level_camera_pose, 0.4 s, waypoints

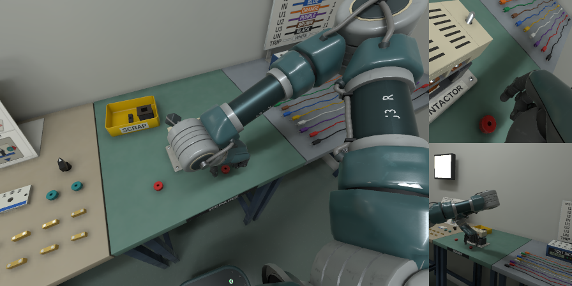R 33 446 275, 1 100 1, 75 -1 66, 45, tips 15 5 125, 15 88 125, 6 44 74, -10 40 66, -21 39 60. Base. Camera 483, 0 78 62, 100 0 0
R508611319501600501575499566045t500500500i500500500m500500500r500500500l500500500 B500500500

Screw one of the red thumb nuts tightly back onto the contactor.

R508614319501600501575499566036t500507500i500491500m500501499
